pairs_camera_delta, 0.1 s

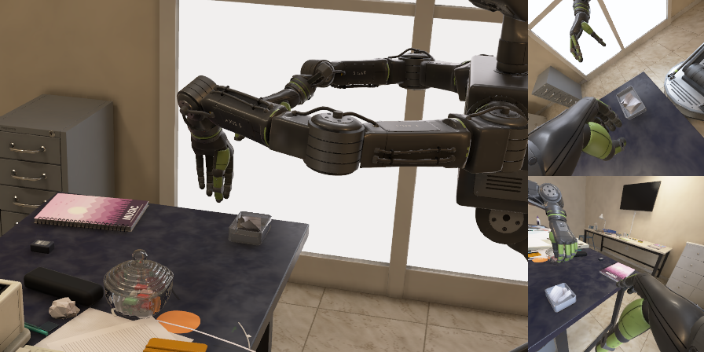R 4 -81 2001, -16 96 -22, -93 -22 -29, 96, tips 15 -12 123, 21 106 124, 4 106 125, -13 107 122, -28 104 102. L -83 34 1720, 0 98 18, -17 17 -97, 19, tips 15 -30 124, 21 -63 125, 4 -64 125, -13 -64 121, -28 -65 109. Camera 756, 4 -94 -35

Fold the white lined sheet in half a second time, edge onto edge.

R: position x=+1 y=+0 z=+0 | L: position x=+19 y=-4 z=+28 rotation rx=+2.8 ry=-4.5 rz=+2.6 grip=-8 thumb thumb_x=+1 thumb_y=-8 thumb_z=-2 index index_x=+0 index_y=+3 index_z=-1 middle middle_x=+0 middle_y=+1 middle_z=+0 ring ring_x=+0 ring_y=+2 ring_z=+0 little little_x=+0 little_y=+2 little_z=+0
